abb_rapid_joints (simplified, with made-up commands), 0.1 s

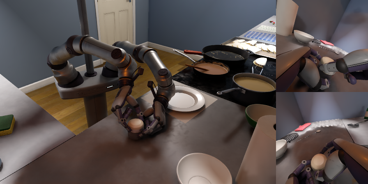R joints -22 62 41 114 -60 -49, 762 -53 51, 64 23 -73, 27 -96 -7, 27, tips 15 16 137, 26 87 138, 6 31 82, -11 28 72. L joints -8 72 29 53 39 -15, 773 -43 18, 0 -89 -46, -99 6 -12, 28, tips 16 -15 137, 26 -86 138, 5 -32 79, -11 -28 71. Camera 1311 -328 564, -76 40 -52, 47 88 0
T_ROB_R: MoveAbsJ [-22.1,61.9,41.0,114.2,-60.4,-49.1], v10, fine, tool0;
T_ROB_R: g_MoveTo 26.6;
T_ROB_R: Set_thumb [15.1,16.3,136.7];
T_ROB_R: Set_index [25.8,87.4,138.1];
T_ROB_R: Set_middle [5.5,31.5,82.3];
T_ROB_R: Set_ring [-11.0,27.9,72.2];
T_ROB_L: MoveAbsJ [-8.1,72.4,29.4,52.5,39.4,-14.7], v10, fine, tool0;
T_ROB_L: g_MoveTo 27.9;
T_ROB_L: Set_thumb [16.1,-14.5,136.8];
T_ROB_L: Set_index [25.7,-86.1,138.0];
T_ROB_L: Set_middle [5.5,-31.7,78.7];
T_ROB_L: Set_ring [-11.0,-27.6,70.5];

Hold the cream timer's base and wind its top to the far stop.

T_ROB_R: MoveAbsJ [-24.2,68.5,29.2,112.8,-71.0,-45.0], v500, fine, tool0;
T_ROB_R: g_MoveTo 12.2;
T_ROB_R: Set_thumb [19.1,32.3,134.7];
T_ROB_R: Set_index [23.8,69.4,135.1];
T_ROB_R: Set_middle [5.5,31.5,79.3];
T_ROB_R: Set_ring [-10.9,27.8,70.3];
T_ROB_L: MoveAbsJ [-8.1,72.3,29.7,53.0,38.9,-15.3], v20, fine, tool0;
T_ROB_L: g_MoveTo 12.6;
T_ROB_L: Set_thumb [20.1,-50.5,128.8];
T_ROB_L: Set_index [22.6,-50.1,127.0];
T_ROB_L: Set_middle [5.5,-31.8,78.7];
T_ROB_L: Set_ring [-10.9,-27.6,70.4];
